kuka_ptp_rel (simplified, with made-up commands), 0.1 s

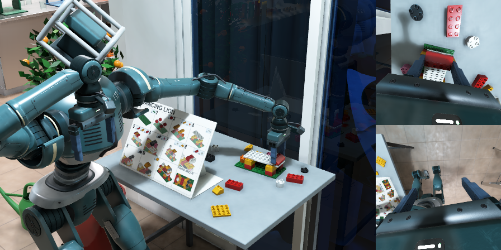R joints 130 54 -84 123 -48 107 -104, 279 -198 436, 0 0 -100, 1 -100 0, 110. L joints 69 68 -87 49 95 -73 -23, 439 628 73, 0 0 -100, -5 -100 0, 62. Torso joints 378. Base. Camera 1106 -983 988, -52 75 -41, 83 55 -3

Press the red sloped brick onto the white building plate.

R: PTP_REL {A1 -0.05, A2 -0.28, A3 -0.07, A4 -0.19, A5 -0.07, A6 -0.03, A7 0.03}
L: PTP_REL {A1 -0.87, A2 -0.98, A3 0.14, A4 -1.60, A5 0.44, A6 0.61, A7 -0.77}
L: GRIP(52.9)
